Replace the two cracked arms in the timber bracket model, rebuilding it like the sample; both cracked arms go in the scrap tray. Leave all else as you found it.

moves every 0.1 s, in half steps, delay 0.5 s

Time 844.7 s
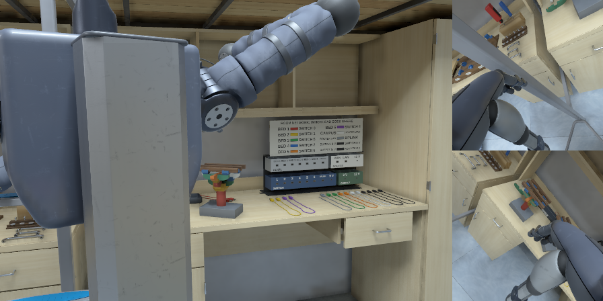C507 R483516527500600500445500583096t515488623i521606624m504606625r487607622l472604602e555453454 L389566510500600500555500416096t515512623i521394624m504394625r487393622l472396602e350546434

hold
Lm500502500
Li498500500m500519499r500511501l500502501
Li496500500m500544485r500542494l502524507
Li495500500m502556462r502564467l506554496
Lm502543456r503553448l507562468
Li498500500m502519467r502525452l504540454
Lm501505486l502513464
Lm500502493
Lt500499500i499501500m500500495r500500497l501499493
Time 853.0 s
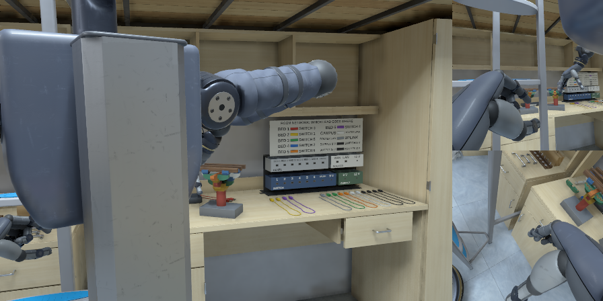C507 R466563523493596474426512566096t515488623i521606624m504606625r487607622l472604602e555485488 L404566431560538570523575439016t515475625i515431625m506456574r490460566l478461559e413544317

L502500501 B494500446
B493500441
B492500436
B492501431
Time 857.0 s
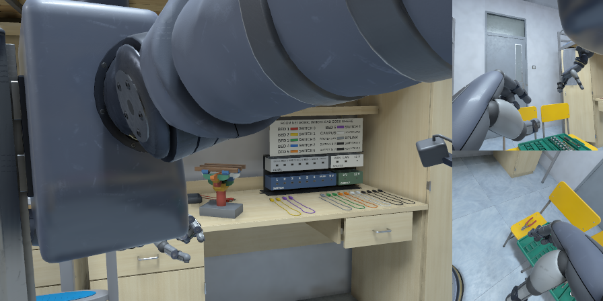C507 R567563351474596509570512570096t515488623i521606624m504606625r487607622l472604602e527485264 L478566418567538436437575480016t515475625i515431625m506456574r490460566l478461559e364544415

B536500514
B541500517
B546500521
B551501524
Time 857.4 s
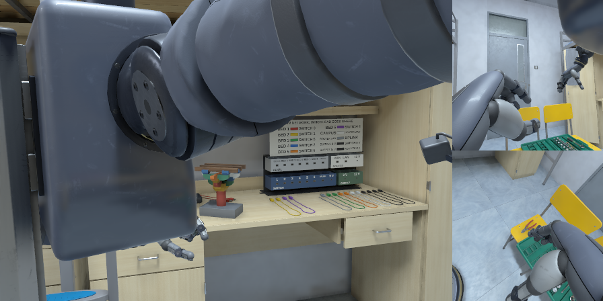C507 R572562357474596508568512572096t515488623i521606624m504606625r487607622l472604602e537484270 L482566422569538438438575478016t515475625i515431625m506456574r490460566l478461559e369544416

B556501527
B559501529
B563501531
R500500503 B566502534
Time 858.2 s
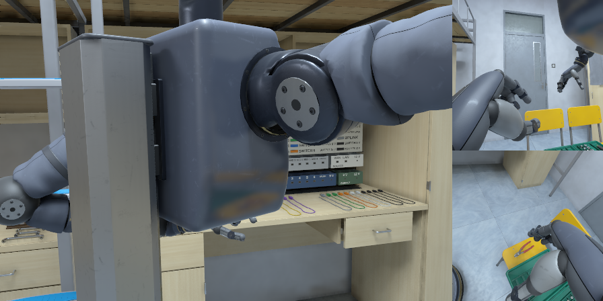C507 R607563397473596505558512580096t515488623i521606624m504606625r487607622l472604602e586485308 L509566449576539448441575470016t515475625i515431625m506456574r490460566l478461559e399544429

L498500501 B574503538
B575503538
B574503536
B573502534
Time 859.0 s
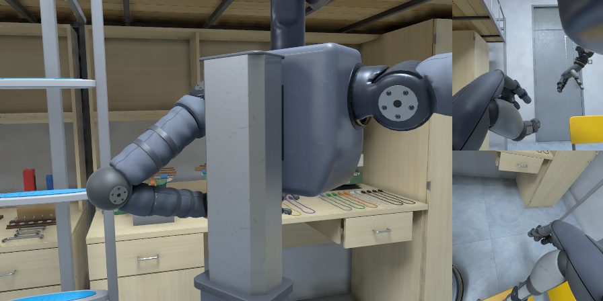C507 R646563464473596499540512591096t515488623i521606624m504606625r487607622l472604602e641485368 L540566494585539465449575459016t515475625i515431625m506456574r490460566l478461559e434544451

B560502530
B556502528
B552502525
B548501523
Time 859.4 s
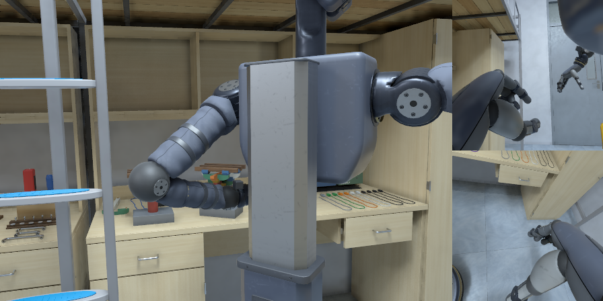C507 R662563501473596496531512594096t515488623i521606624m504606625r487607622l472604602e666485405 L552566520588539474453575454016t515475625i515431625m506456574r490460566l478461559e452544466

B542501520
B537501518
R499498496 B531501516
B525501512
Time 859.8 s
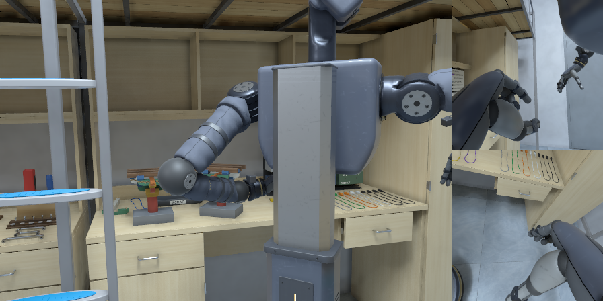C507 R671563535473596494522512597096t515488623i521606624m504606625r487607622l472604602e685485440 L561566544591539482458575449016t515475625i515431625m506456574r490460566l478461559e466544480

B519501508
B513501505
B507500503
B502500506
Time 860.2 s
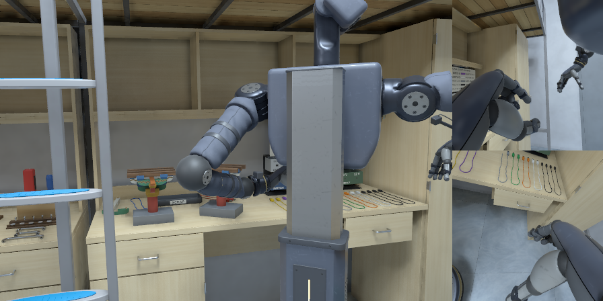C507 R677563562474596492515512598096t515488623i521606624m504606625r487607622l472604602e698485470 L566566563592539489462575446016t515475625i515431625m506456574r490460566l478461559e476544493

B500500516
B500500531
R498500502 B500500545
B500500556
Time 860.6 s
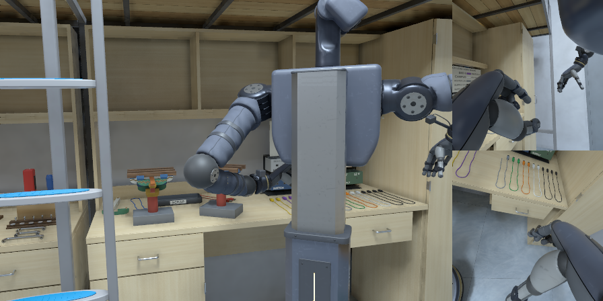C507 R678563571474596491512513598096t515488623i521606624m504606625r487607622l472604602e701485477 L567566570592539491463575446016t515475625i515431625m506456574r490460566l478461559e479544498

R498500504 B500500565
B500500571
B500501574
L498500500 B500501574
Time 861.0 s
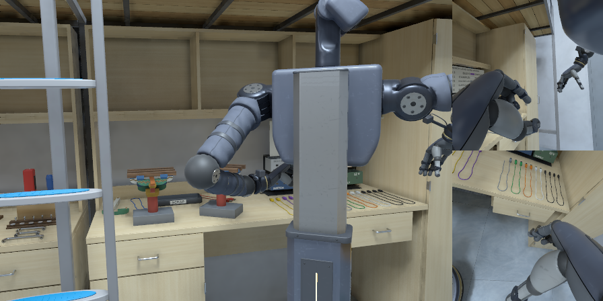C507 R675562577475596490507512599096t515488623i521606624m504606625r487607622l472604602e703484488 L564566569592539496466575444016t515475625i515431625m506456574r490460566l478461559e480544491

B499501570
B499501564
B500501555
B500501544
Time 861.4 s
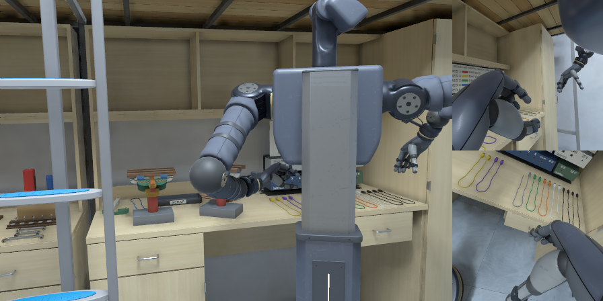C507 R663563595477596486490512599096t515488623i521606624m504606625r487607622l472604602e705485509 L555566568592539511476575439016t515475625i515431625m506456574r490460566l478461559e485544479

B499501530
L502500501 B499501516
R503500497
hold
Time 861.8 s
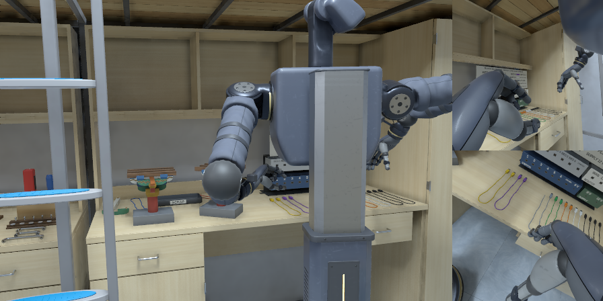C507 R641563615481596481468512594096t515488623i521606624m504606625r487607622l472604602e702485544 L543566564587538532491575435016t515475625i515431625m506456574r490460566l478461559e496544459

hold
hold
B500500500 E502500
E514499
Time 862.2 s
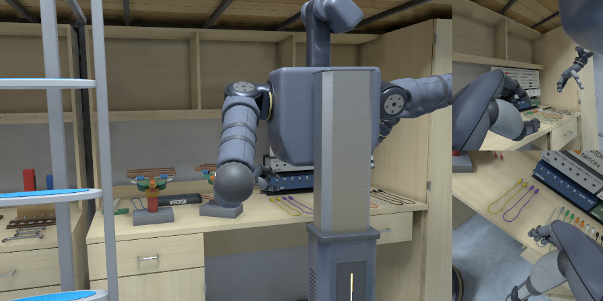C507 R633563621482596479460512591096t515488623i521606624m504606625r487607622l472604602e700485551 L539566562584538539496575434016t515475625i515431625m506456574r490460566l478461559e500544455

E536497
E565495
E595493
E622492
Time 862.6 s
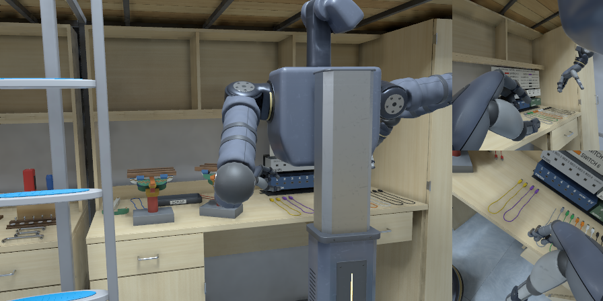C507 R634563620482596479461512591096t515488623i521606624m504606625r487607622l472604602e701485551 L539566562584538539496575434016t515475625i515431625m506456574r490460566l478461559e500544455

E643490
E659489
E668488
E670488
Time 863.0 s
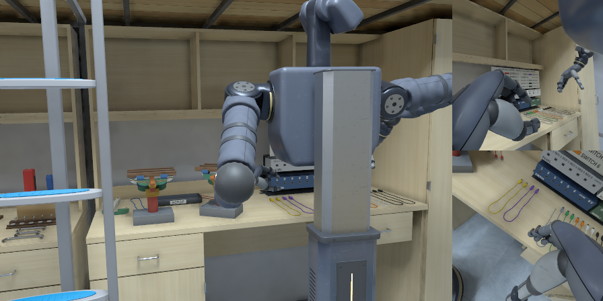C507 R634563620482596479461512591096t515488623i521606624m504606625r487607622l472604602e700485551 L539566562584538539496575434016t515475625i515431625m506456574r490460566l478461559e500544455

E665488
E653489
E635491
E611493
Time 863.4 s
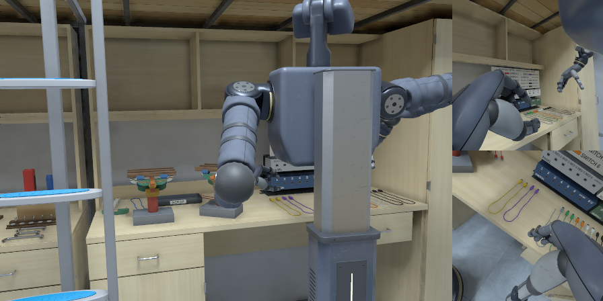C507 R634563620482596479461512591096t515488623i521606624m504606625r487607622l472604602e700485551 L539566562584538539496575434016t515475625i515431625m506456574r490460566l478461559e500544455

E583494
E551496
hold
hold
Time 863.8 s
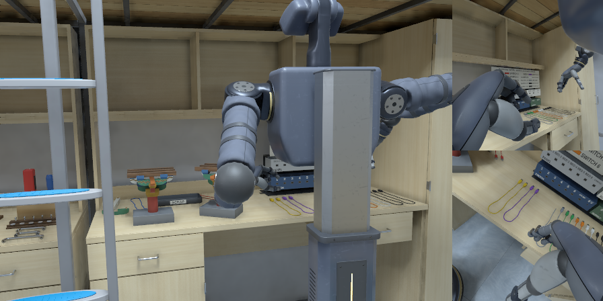C507 R634563620482596479461512591096t515488623i521606624m504606625r487607622l472604602e700485551 L539566562584538539496575434016t515475625i515431625m506456574r490460566l478461559e500544455

hold
hold
hold
hold
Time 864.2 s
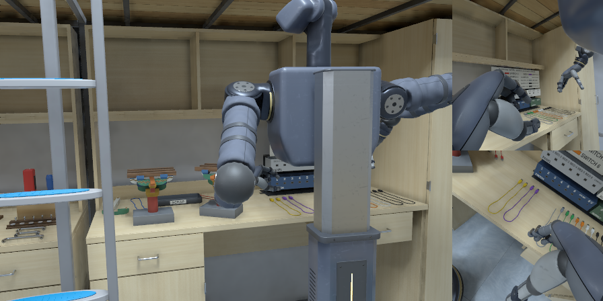C507 R634563620482596479461512591096t515488623i521606624m504606625r487607622l472604602e700485551 L539566562584538539496575434016t515475625i515431625m506456574r490460566l478461559e500544455

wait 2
L503498503500502500500
L506496505501506498500
L508494506503508497500
L512492507503510497500
L515490510503514497500
L517490511503518497500e476532529
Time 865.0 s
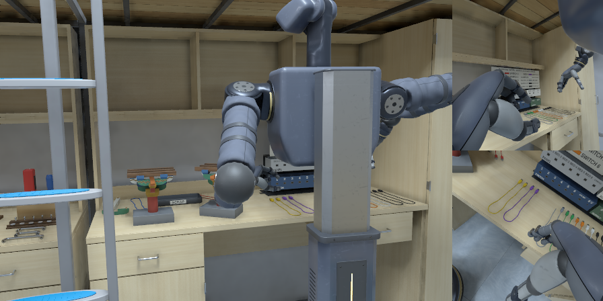C507 R634563620482596479461512591096t515488623i521606624m504606625r487607622l472604602e700485551 L539566562584539538495575434016t515475625i515431625m506456574r490460566l478461559e499544456

L520490511503520497500e473534535
L521486512503524497500e468536541
L521486512503526500500
L520488511502528501500
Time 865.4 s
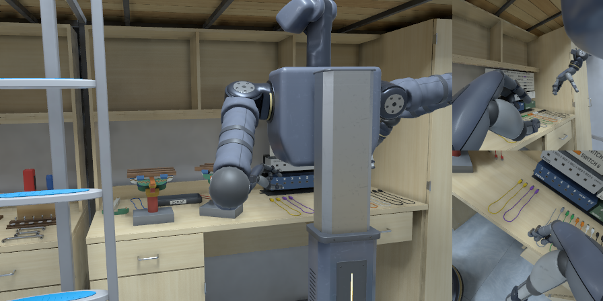C507 R634563620482596479461512591096t515488623i521606624m504606625r487607622l472604602e700485551 L542564564588536532492577436016t515475625i515431625m506456574r490460566l478461559e495548459

L520490511501530506500
L518490510499530507500
L515494510500532510500
L512498510497532513500
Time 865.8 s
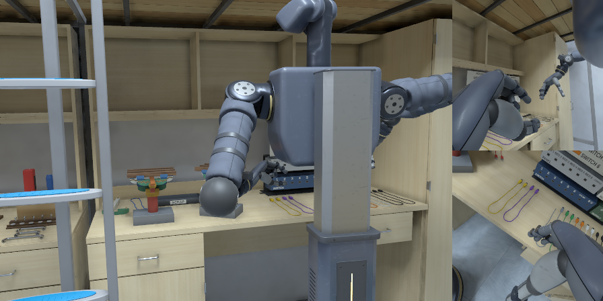C507 R634562620482596479461512591096t515488623i521606624m504606625r487607622l472604602e700485551 L546561566592534520484578439016t515475625i515431625m506456574r490460566l478461559e491554465

L508500512495530519500
L501502511495530525500
L494506513494528529500
L488510518492524532500e439490592
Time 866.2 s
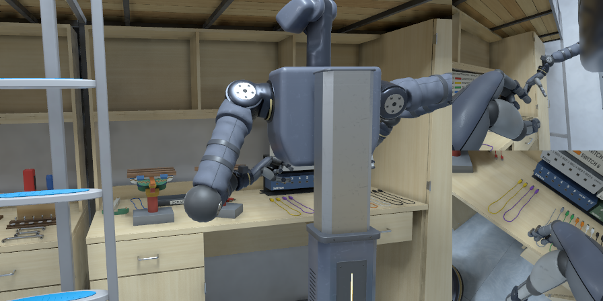C507 R634563620482596479461512591096t515488623i521606624m504606625r487607622l472604602e701485551 L551559567592539496465577446016t515475625i515431625m506456574r490460566l478461559e477563483

L480512525492518535500e436478593
L470512527492514540500e437468588
L462512533493508543500e441458584
L454510537491504545500e442448579
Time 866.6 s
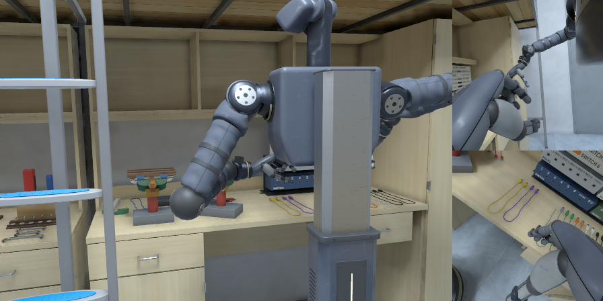C507 R634563620482596479461512591096t515488623i521606624m504606625r487607622l472604602e701485551 L551561569581553474442567454016t515475625i515431625m506456574r490460566l478461559e466565502

L446506543492496548500e444440573
L436504549493490549500e448432563
L430498554495484547500e453426554
L423490556496478546500e455422545
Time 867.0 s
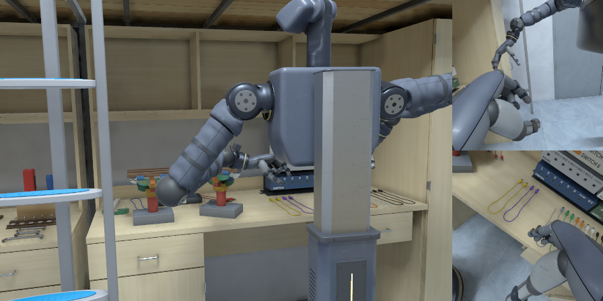C507 R634563620482596479461512591096t515488623i521606624m504606625r487607622l472604602e701485551 L545564573562569463423547458016t515475625i515431625m506456574r490460566l478461559e455561516

L417484556499472546500e459420534
L414476556500466544500e462418523
L411468554501462540500e467416514
L408462551503458537500e470422501
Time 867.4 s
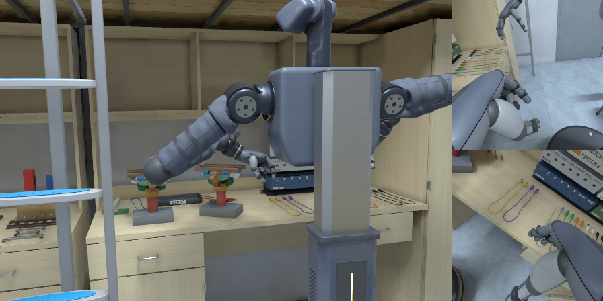C507 R634563620482596479461512591096t515488623i521606624m504606625r487607622l472604602e700485551 L532566583536584461413515452016t515475625i515431625m506456574r490460566l478461559e444548532

L408456548506456534500e474430491
L410450543507454529500e479432488
L410446537509454523500e484434482
L412444531512454520500e486442473
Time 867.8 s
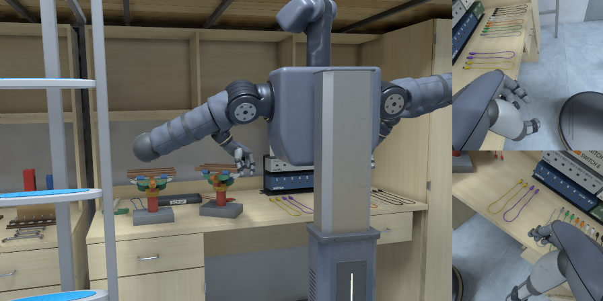C507 R634563620482596479461512591096t515488623i521606624m504606625r487607622l472604602e700485551 L513562595515592465426487434016t515475625i515431625m506456574r490460566l478461559e435531540

L414442525513454519500e489452470
L419442519513454516500e491460470
L425444513514456511500e492464465
L431448508514460509500e496468468
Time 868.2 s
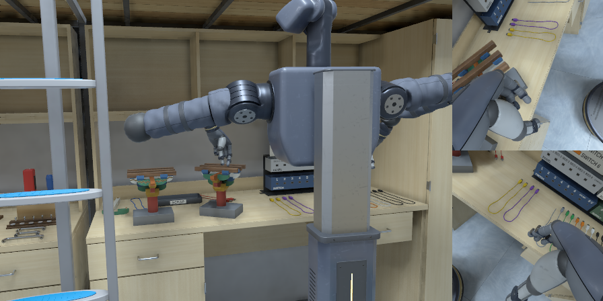C507 R634563620482596479461512591096t515488623i521606624m504606625r487607622l472604602e701485551 L490551607503596473461476411016t515475625i515431625m506456574r490460566l478461559e428512538

L437450505513464506500e497476469
L442454501512466505500e497482472
L447460498512470505500e498486475
L456466497512474502500e500490474
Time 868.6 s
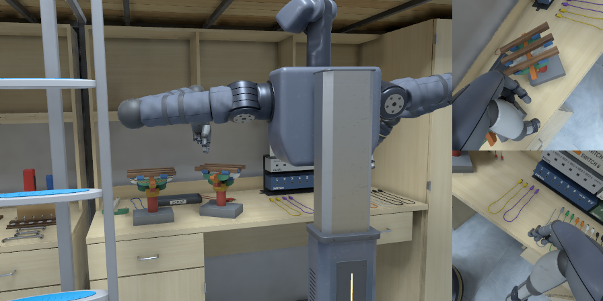C507 R634562620482596479461512591096t515488623i521606624m504606625r487607622l472604602e701485551 L475540611500598482491482402016t515475625i515431625m506456574r490460566l478461559e427504532

L461470497510476500500e501492477
L470474496507480501500e501494483
L477480497507486501500
L483486496504490501500
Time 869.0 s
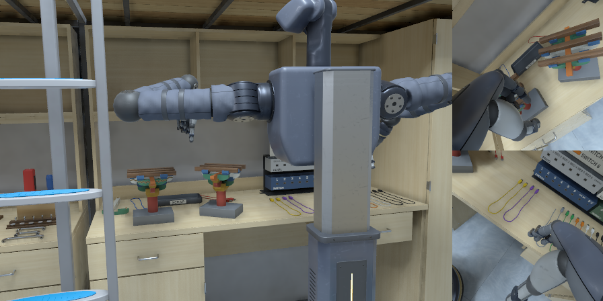C507 R634563620482596479461512591096t515488623i521606624m504606625r487607622l472604602e701485551 L461530612500600491519491402016t515475625i515431625m506456574r490460566l478461559e426499525

L490492497503494500500
hold
hold
hold
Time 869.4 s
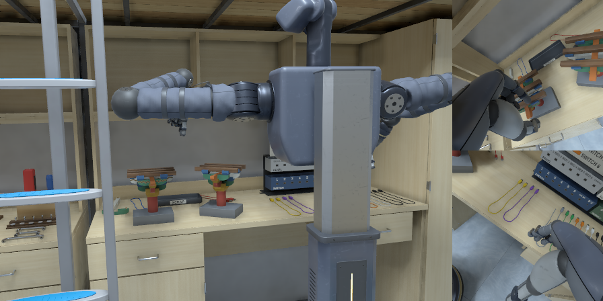C507 R634563620482596479461512591096t515488623i521606624m504606625r487607622l472604602e701484551 L454524612500600498534498406016t515475625i515431625m506456574r490460566l478461559e426497521

R500508500e500508500 L500508500e500508503
R500522500e500522500 L500522500e500522503
R500536500e500536500 L500538500e500536503
R500548500e502546501 L500550500e500542500
R500554500e500550503 L500552500e500544497
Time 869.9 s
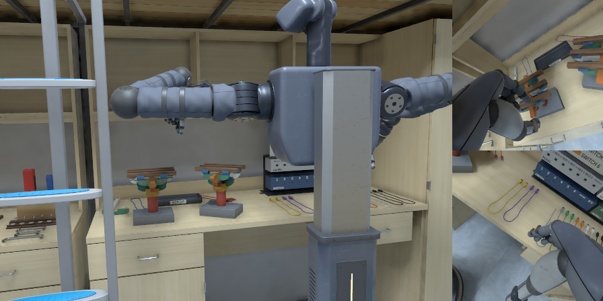C507 R634563620482596479461512591096t515488623i521606624m504606625r487607622l472604602e701485551 L452522611500600500538500407016t515475625i515431625m506456574r490460566l478461559e426496519

R500548500e502546501 L500546500e500542500
R500542500e500542500 L500540500e500542500
R500540500e500540500 L500540500e499542502
R500534500e500538497 L500536500e499542504
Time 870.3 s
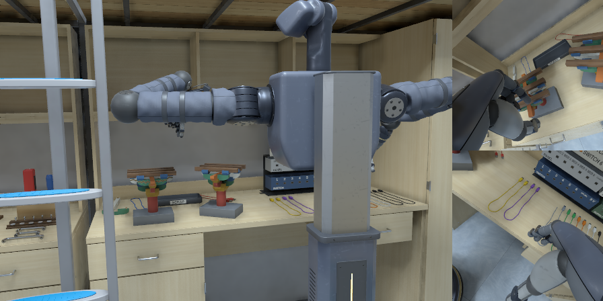C507 R634567620482596479461512591096t515488623i521606624m504606625r487607622l472604602e701489551 L452527611500600500538500407016t515475625i515431625m506456574r490460566l478461559e426501519

R500520500e498524496 L500520500e501534506
Re500508497 L500506500e499514504
hold
hold
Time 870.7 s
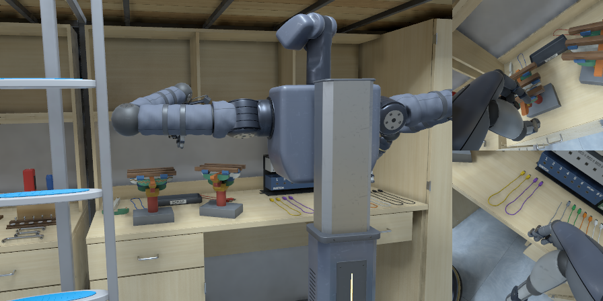C507 R634578620482596479461512591096t515488623i521606624m504606625r487607622l472604602e701499552 L452537612500600500538500407016t515475625i515431625m506456574r490460566l478461559e426510518

hold
R500500500
L492502504
L481504510500502500500
